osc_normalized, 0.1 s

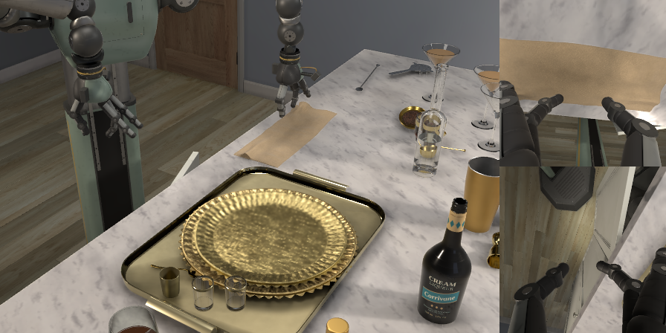R 418 -131 172, 0 -1 -100, 58 82 -1, 42, tips 0 -31 145, 23 103 129, 0 29 147, -23 99 132. L 360 461 89, 1 -1 -100, 55 -83 1, 59, tips 0 39 145, 23 -101 131, 0 -38 146, -23 -102 129. Camera 1801 -417 861, -77 40 -50, 46 89 0

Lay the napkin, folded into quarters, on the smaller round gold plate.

[0.000, 0.000, 0.000, 0.000, 0.000, 0.000, 0.33, 0.000, 0.000, 0.000, 0.000, 0.000, 0.000, 0.000, 0.000, 0.000, 0.000, 0.000, 0.000, 0.011, 0.013, -0.073, 0.006, 0.004, -0.008, 0.06, 0.000, 0.000, 0.000, 0.000, 0.000, 0.000, 0.000, 0.000, 0.000, 0.000, 0.000, 0.000]
